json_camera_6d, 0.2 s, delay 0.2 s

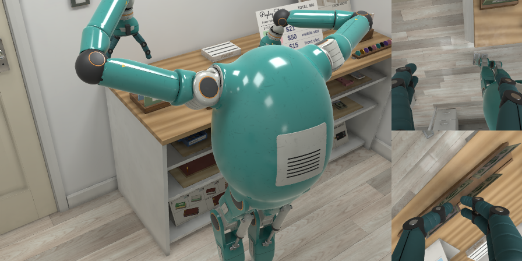R 286 -284 1858, -26 72 64, -96 -27 -9, 12, tips 0 -15 146, 12 14 146, -12 14 147. L -230 -241 1418, -3 80 60, 91 -23 35, 126, tips 0 75 145, 12 -74 147, -12 -74 147. Base. Camera 1059, 2 -80 -60
{"right": {"position": [0.286, -0.284, 1.858], "rotation": [-0.107, 0.640, -0.761, -0.958, -0.270, -0.093], "gripper": 0.012, "thumb": [0.000, -0.015, 0.146], "index": [0.012, 0.014, 0.146], "middle": [-0.012, 0.014, 0.147]}, "left": {"position": [-0.230, -0.241, 1.418], "rotation": [-0.412, -0.556, 0.722, 0.911, -0.227, 0.345], "gripper": 0.126, "thumb": [0.000, 0.075, 0.145], "index": [0.012, -0.074, 0.147], "middle": [-0.012, -0.074, 0.147]}, "base": [0.000, 0.000, 0.000]}

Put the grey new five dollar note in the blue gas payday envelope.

{"right": {"position": [0.286, -0.284, 1.857], "rotation": [-0.107, 0.640, -0.761, -0.958, -0.270, -0.093], "gripper": 0.012, "thumb": [0.000, -0.015, 0.145], "index": [0.012, 0.014, 0.147], "middle": [-0.012, 0.014, 0.147]}, "left": {"position": [-0.230, -0.241, 1.418], "rotation": [-0.412, -0.555, 0.722, 0.911, -0.227, 0.345], "gripper": 0.126, "thumb": [0.000, 0.075, 0.145], "index": [0.012, -0.074, 0.147], "middle": [-0.012, -0.074, 0.147]}, "base": [-0.005, 0.062, 0.054]}
